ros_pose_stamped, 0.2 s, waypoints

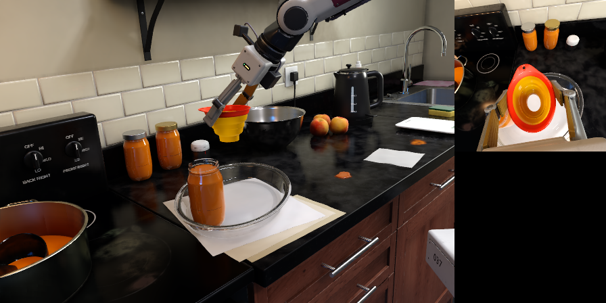R 573 -220 229, 57 -35 -74, -52 -85 0, 90. Camera 509 653 409, 7 -95 -30, -100 -5 -7
pose: {position: {x: 0.5729, y: -0.2197, z: 0.2293}, orientation: {x: 0.898, y: -0.253, z: 0.346, w: 0.098}}
gripper: {position: 0.0897}

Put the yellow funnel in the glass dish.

pose: {position: {x: 0.5527, y: -0.2591, z: 0.1913}, orientation: {x: 0.885, y: -0.286, z: 0.348, w: 0.117}}
gripper: {position: 0.0877}
